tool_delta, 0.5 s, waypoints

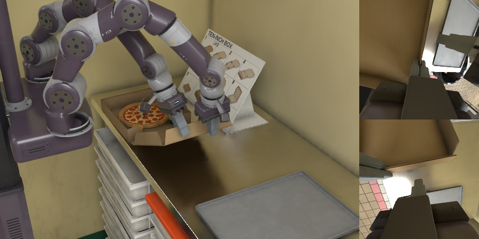R 97 722 1204, 4 97 25, 87 -16 48, 0. L 9 731 1212, 39 91 -17, 45 -34 -83, 6. Base. Camera 1788, 0 49 87, 100 0 0

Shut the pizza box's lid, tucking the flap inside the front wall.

R607528485489532497501 L538454371483500495494 B500501500
